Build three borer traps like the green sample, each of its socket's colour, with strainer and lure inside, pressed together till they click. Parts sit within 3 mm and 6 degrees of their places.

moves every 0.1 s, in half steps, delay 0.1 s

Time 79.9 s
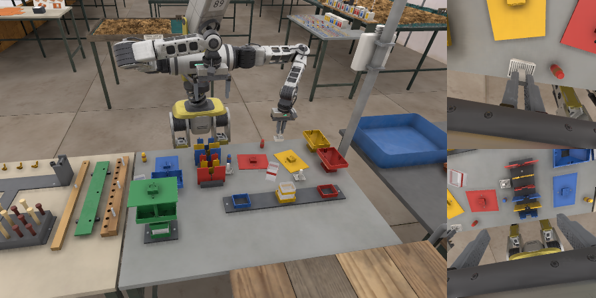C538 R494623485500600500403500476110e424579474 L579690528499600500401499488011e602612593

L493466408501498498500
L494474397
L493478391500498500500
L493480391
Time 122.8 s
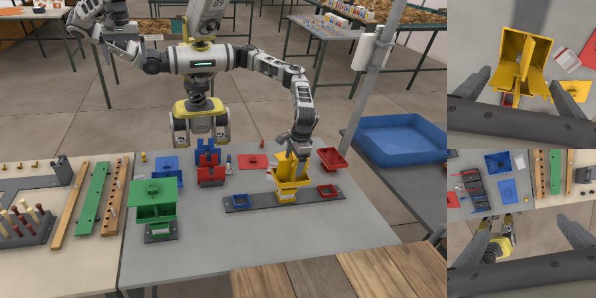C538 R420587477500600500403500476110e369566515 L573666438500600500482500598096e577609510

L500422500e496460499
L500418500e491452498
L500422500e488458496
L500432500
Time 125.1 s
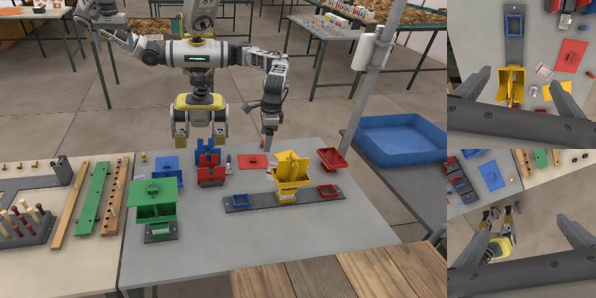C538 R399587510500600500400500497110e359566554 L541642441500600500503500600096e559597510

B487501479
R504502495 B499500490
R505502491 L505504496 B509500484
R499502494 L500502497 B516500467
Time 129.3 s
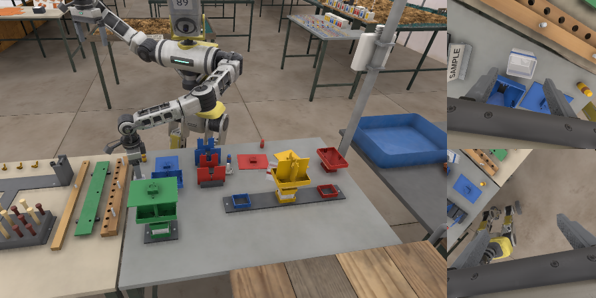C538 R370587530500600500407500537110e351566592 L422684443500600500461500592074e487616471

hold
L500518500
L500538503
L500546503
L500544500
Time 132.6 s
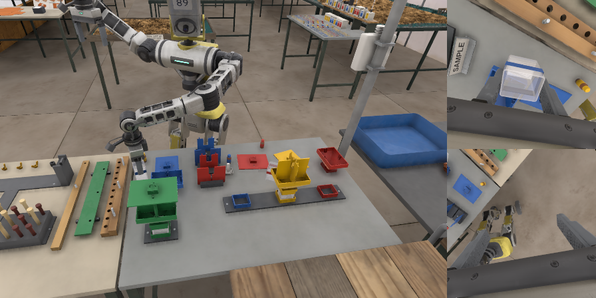C538 R370587530500600500407500537110e351566591 L425679443500600500457500590055e490614470

Re501500498 L594484487502466501500e593480481
L604494487503462500500e599480486
L607498486501460498500
L607500486501460498500
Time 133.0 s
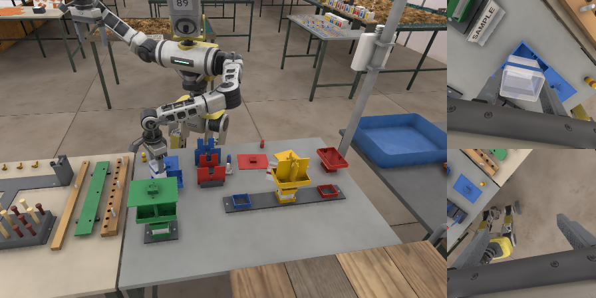C538 R370587530500600500407500537110e352566591 L446676440499600501435499576055e510610466

L609502486501460498500
L611502485501460498500
L608506485500460500500
L607510486500460500500e583498524
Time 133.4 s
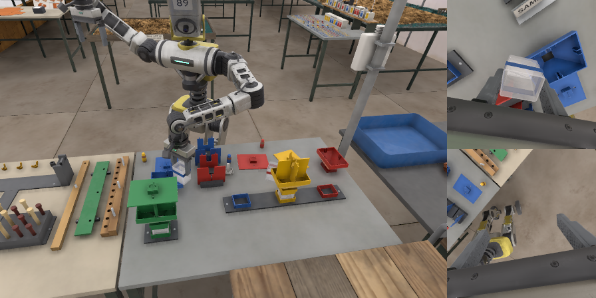C538 R370587530500600500407500537110e352566591 L470677436500600501415499552055e531609467

L607514486501462498500e578498527
L605516485501462498500e570502531
L605520485500460500500e565504533
L607524486498460499500
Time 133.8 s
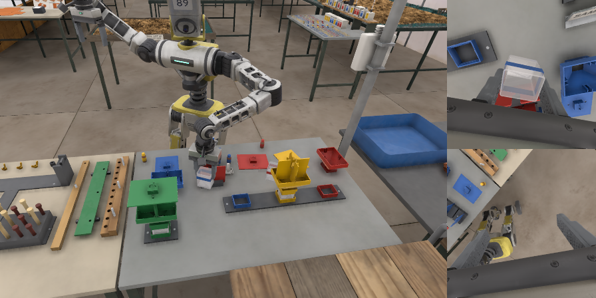C538 R370587530500600500407500537110e351566592 L493680433499600501403499525055e548610474

L605526485498462499500
L604528487501464498500
L595532488501466498500
L583536488500470500500
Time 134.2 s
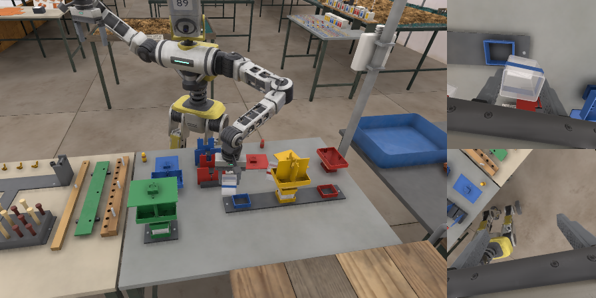C538 R370587530500600500407500537110e352566591 L516686430500600501400500496055e561611482

L555534492500478500500
L529530495500488500500
L512518497
hold
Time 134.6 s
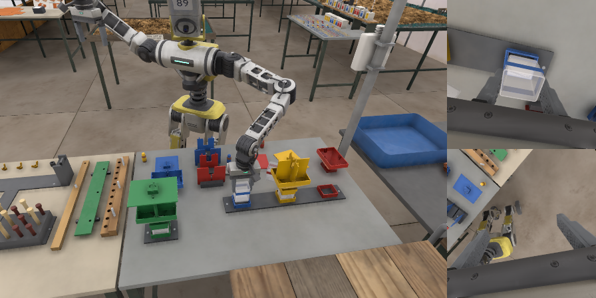C538 R370587530500600500407500537110e352566591 L527693429500600501402500482055e564614485

hold
hold
hold
L499502504498500499500
L499506507
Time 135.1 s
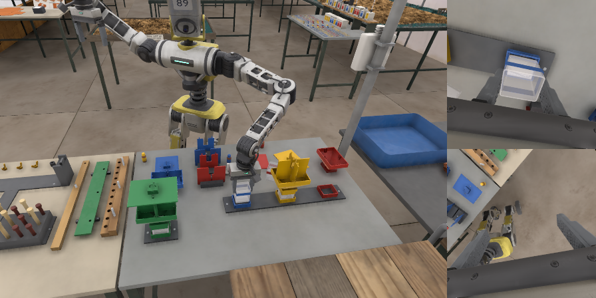C538 R370587530500600500407500537110e352566591 L527693429500600501402500483055e565614485

L499506504
L500506500
L500508500
L500510500
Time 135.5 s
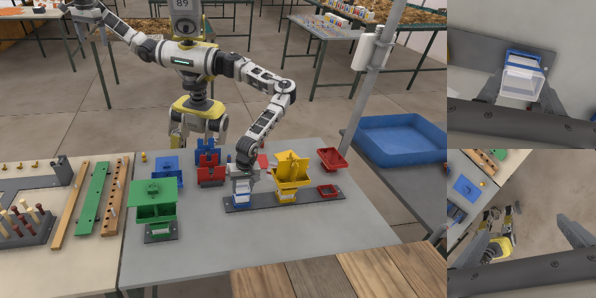C538 R370587530500600500407500537110e352566591 L527695429500600500402500483055e565614485

L500516500
L500522500
L500522500
L500518500
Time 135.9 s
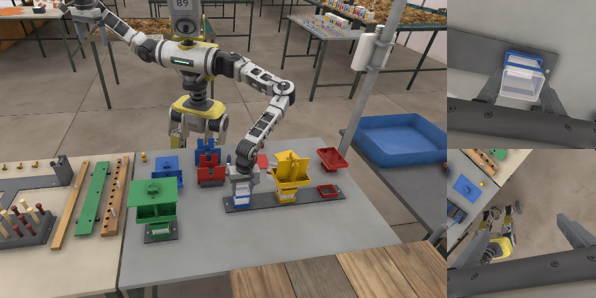C538 R370587530500600500407500537110e352566591 L527698429500600500402500483055e564615485

hold
L500502500499498502500
hold
L500500500500500500500
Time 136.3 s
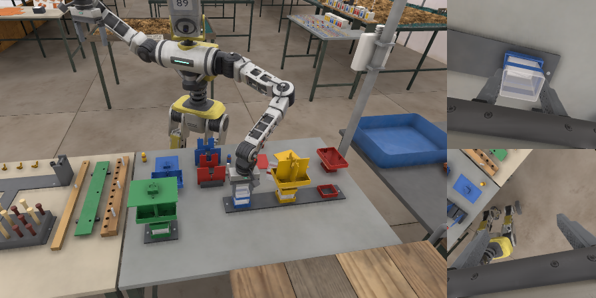C538 R370587530500600500407500537110e352566591 L527700430500600500402500482055e564616485

L500500500500500500515
hold
L500498500
hold
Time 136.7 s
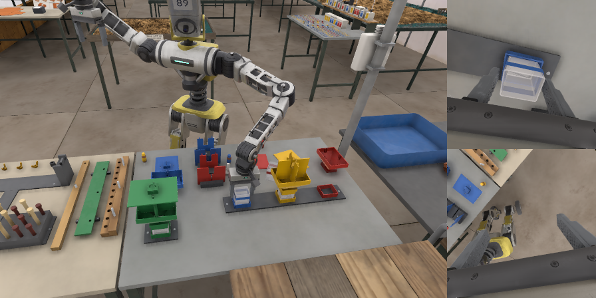C538 R370587530500600500407500537110e352566591 L527700430500600500402499482070e564616485

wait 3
L500498500
L500492500e498490496
L500474500
L498456503
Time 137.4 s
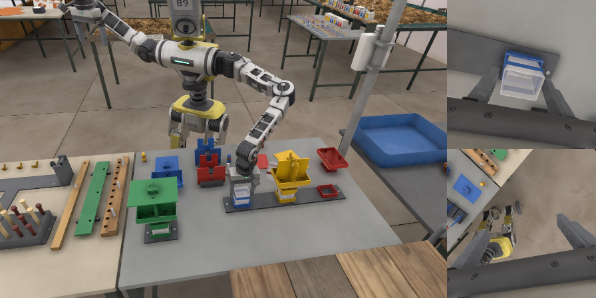C538 R370587530500600500407500537110e352566591 L527699430500600500402500482070e564615485

L496448515501502498500
L492448529
L484454551500502500500
L479464570500504500500
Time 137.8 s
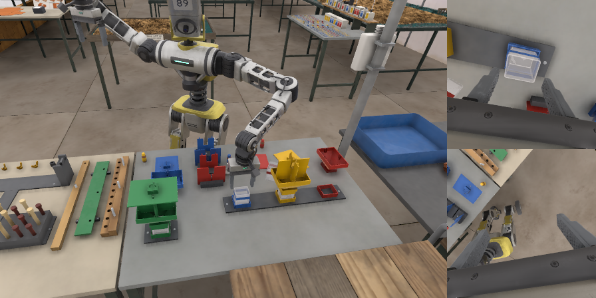C538 R370587530500600500407500537110e352566591 L526689433500600500402500483070e567612487

L475472584
L475480592500504500500
L472490595502504501500
L472498595502504501500
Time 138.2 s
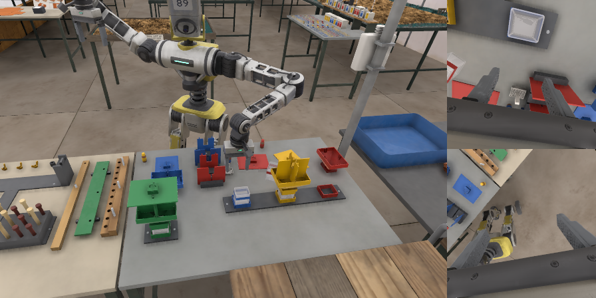C538 R370587530500600500407500537110e352566591 L521682450500600499401500485070e574611496

L473510588500504500500
L476520577501504498500
L482524559
L488522541502502501500
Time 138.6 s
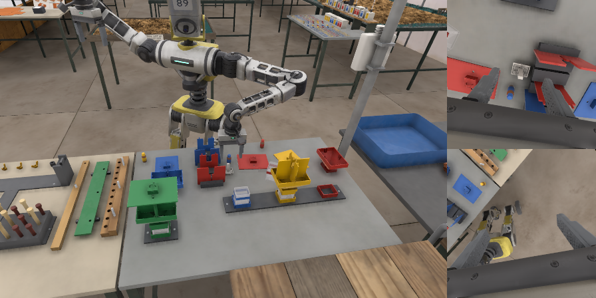C538 R370587530500600500407500537110e352566591 L515684469501600499401500488070e578612500

L494514521
L498504506
hold
hold
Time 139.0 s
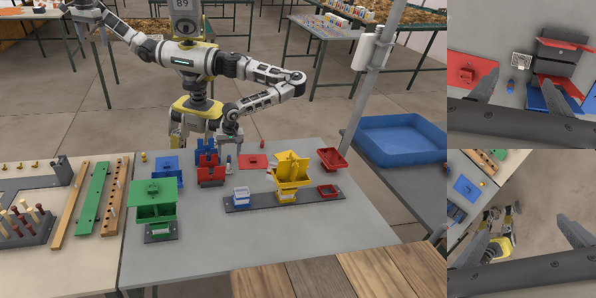C538 R370587530500600500407500537110e352566591 L513687475500600500401500489070e578612501

L500518500500500500460
L500536500500500500460
L500544500502500501475
L500544500
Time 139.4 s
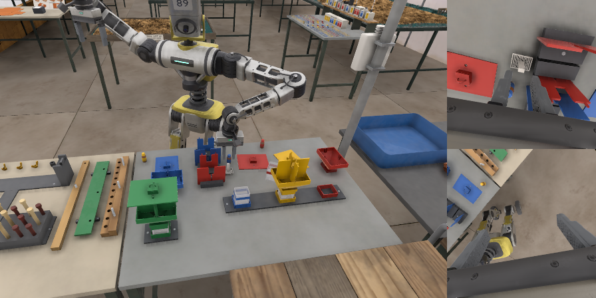C538 R370587530500600500407500537110e352566591 L513692475500600500401500489027e577613500

L500540500e489502484
L500536500
L498528499
L499520502
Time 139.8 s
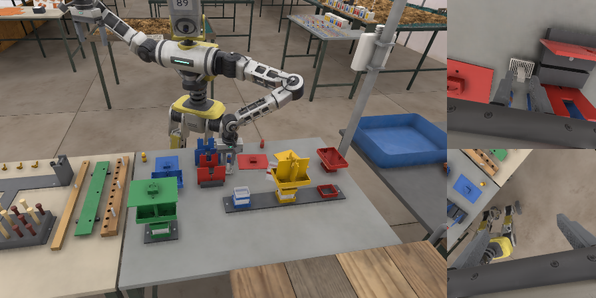C538 R370587530500600500407500537110e352566591 L513700475499600501401500489027e575614497

L500510500
hold
L500500500
hold
L500500500498500499482
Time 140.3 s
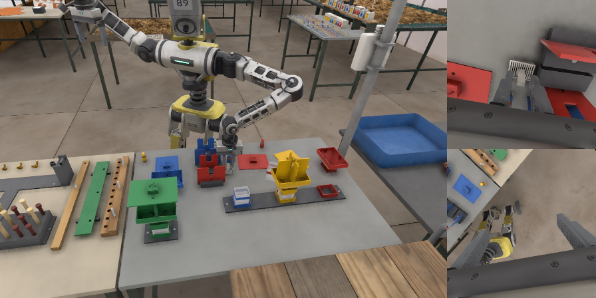C538 R370587530500600500407500537110e352566591 L513702475499600501401499489027e574615496

hold
L500500500500500500500
L500500500502500501497
hold
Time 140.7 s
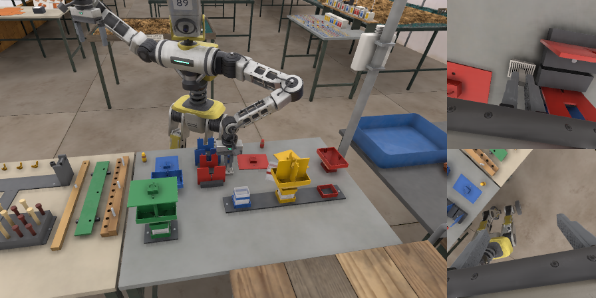C538 R370587530500600500407500537110e352566591 L513702475500600500401500489011e574615496

hold
L500478500498500499500
L501452498
L501426496
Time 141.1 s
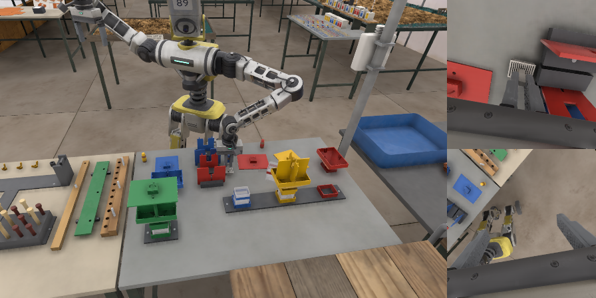C538 R370587530500600500407500537110e352566591 L513701475500600500401500489011e575614496

L503408490
L507402478500498500500
L511408466
L515428451501498498500
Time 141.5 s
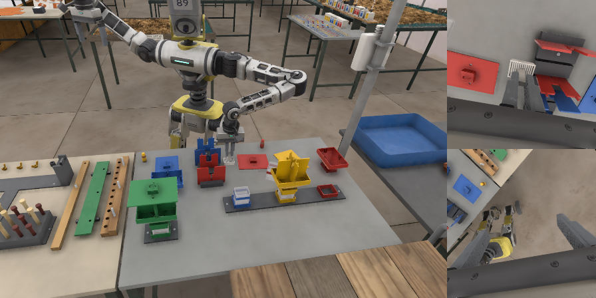C538 R370587530500600500407500537110e352566591 L514682472500600499401500488011e578611501

L519452436501498498500
L524476420500496500500
L528494405500494500500
L531510398
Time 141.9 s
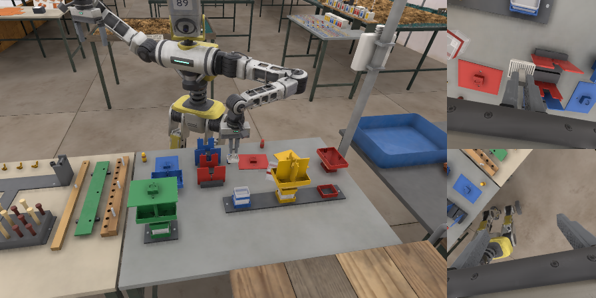C538 R370587530500600500407500537110e352566591 L518671459500600500401500486011e577609500

Re500500500 L531518398500496500500e471494460
L528528405497496500500
L524534420497496500500
L518538448
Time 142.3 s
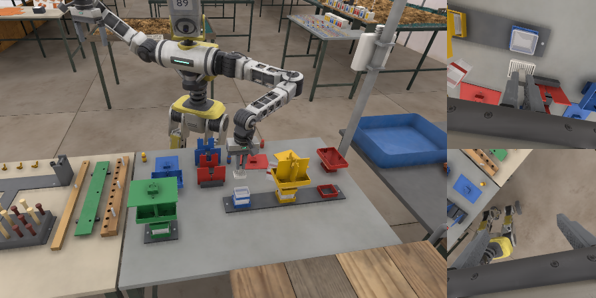C538 R370587530500600500407500537110e351566591 L524674437500600500401500483011e571609491

L509534472498498499500
L503522490
hold
hold
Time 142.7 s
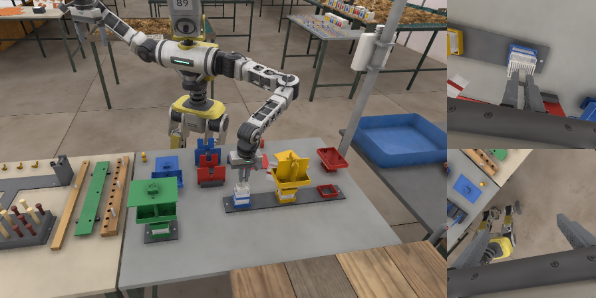C538 R370587530500600500407500537110e351566591 L527681430500600500402500481011e567610487

L500500500
hold
L498504499500502500500
L498510499
L498514499
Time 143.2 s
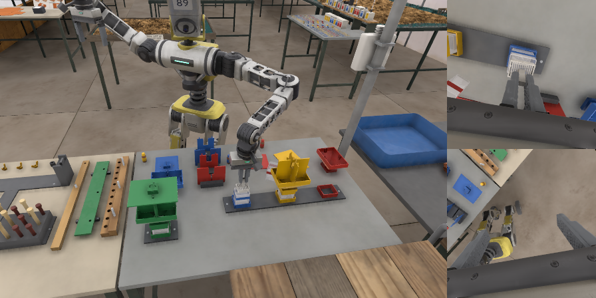C538 R370587530500600500407500537110e352566591 L527681429500600500402500482011e567610487

L500516500
L500524500
L500534500
L500544500
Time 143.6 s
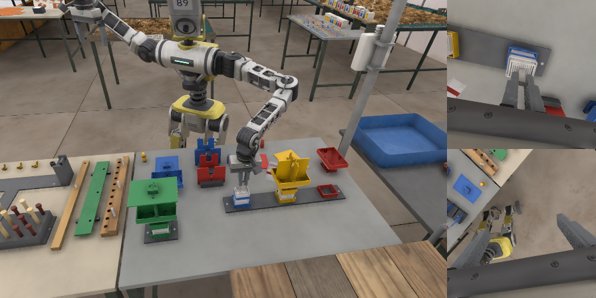C538 R370587530500600500407500537110e352566591 L527686429500600500402500482011e567612487

L500546500
L500544500
L500540500
L501530498
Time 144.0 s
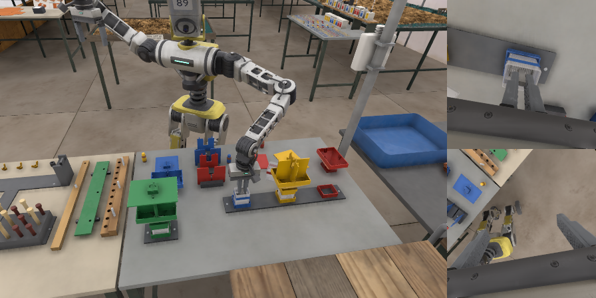C538 R370587530500600500407500537110e352566591 L526696429500600500402500482011e565614485

L500520500
L500512500
L500504500
hold
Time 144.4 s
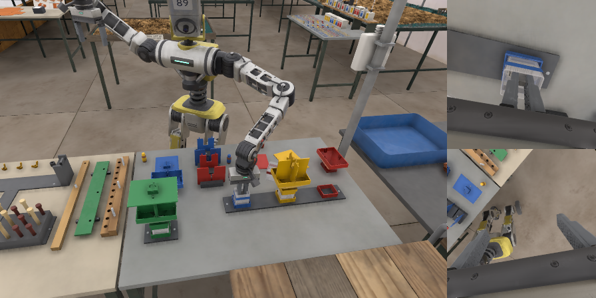C538 R370587530500600500407500537110e352566591 L527699429500600500402500482011e564616485

hold
L500500500500500500508
hold
hold
hold
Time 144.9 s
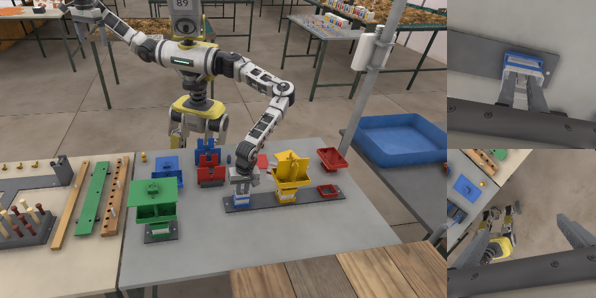C538 R370587530500600500407500537110e352566591 L527699429500600500402500482019e564616485

L500498500
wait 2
L500496500
L498484499
L498464499502502501500e506484505
L488452503502508501500e503478500
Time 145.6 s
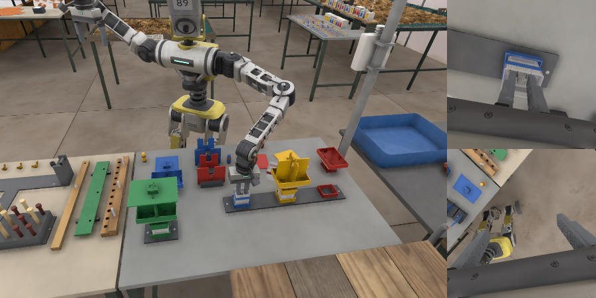C538 R370587530500600500407500537110e352566591 L527698429500600500402500482019e564616485

L471448508500518500500
L449452511500530500500
L429458513500542500500
L414468517500550500500
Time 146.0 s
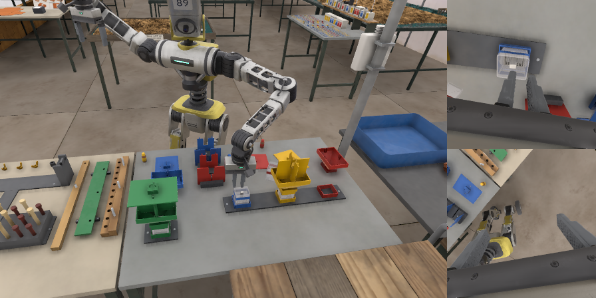C538 R370587530500600500407500537110e352566591 L520687431499600500400499496019e564612485

L408474517500552500500
L408478517500554500500
L410478519500554500500e453490466
L410478519500552500500e447488467
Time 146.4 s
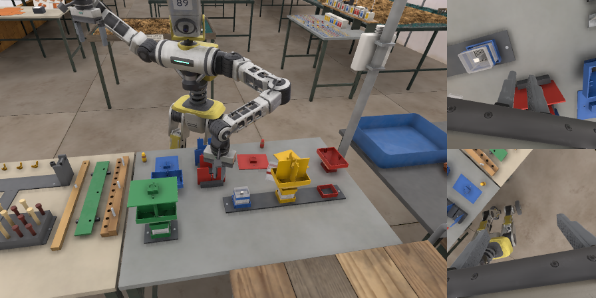C538 R370587530500600500407500537110e352566591 L501681434500600500406500534019e556611478

L410478519500552500500e443490469
L410480519500552500500e438494469
L408480517500554500500e435492473
L408478517502554501500
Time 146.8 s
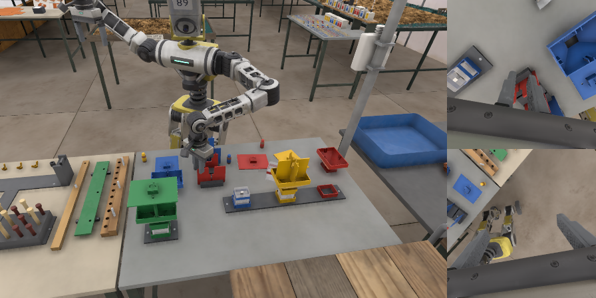C538 R370587530500600500407500537110e351566591 L481676439500600500427500568019e544608472

L411478517502552501500
L414480517499550502500
L418482518499548502500
L431484515500540500500
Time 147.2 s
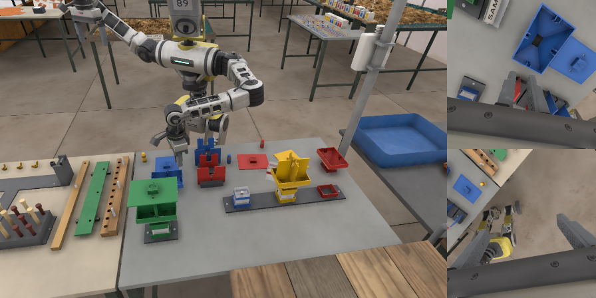C538 R370587530500600500407500537110e352566591 L462672442500600500459499591019e529607467

L447488510500530500500e451488495
L468492505500520500500e471492498
L486496502e490500500
L497500500
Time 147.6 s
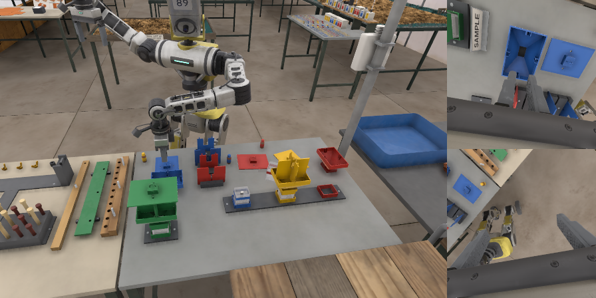C538 R370587530500600500407500537110e351566591 L450669445500600500482500598019e518606466

hold
hold
L500518500499500502540
L500538500499500502540
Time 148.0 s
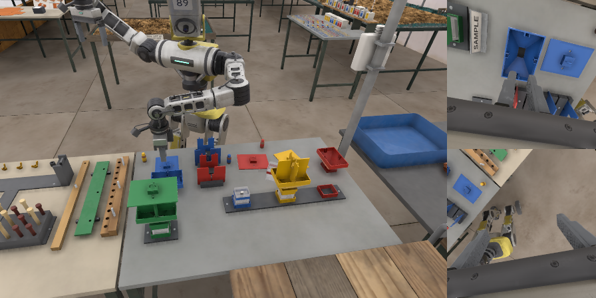C538 R370587530500600500407500537110e352566591 L449669445500600500483500599019e518606466

L500546500500500500540
L500544500500500500540
L499544502500500500540
L502544501
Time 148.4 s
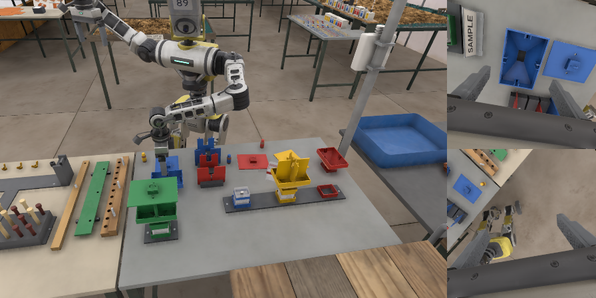C538 R370587530500600500407500537110e352566591 L449679445499600500483500599108e518611466

L500544500e494516501
L499544502e494512501
L499544502
L500544500
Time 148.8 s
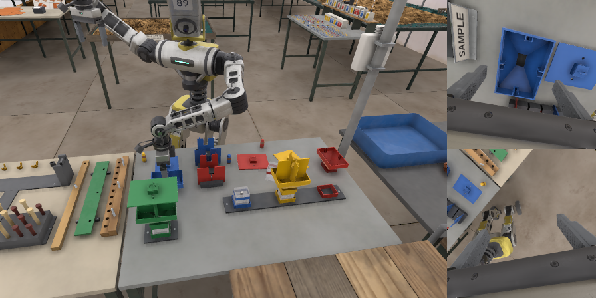C538 R370587530500600500407500537110e352566591 L449688445499600500483500599108e516614466

L500544500
L500544500
L500538500
L498528499
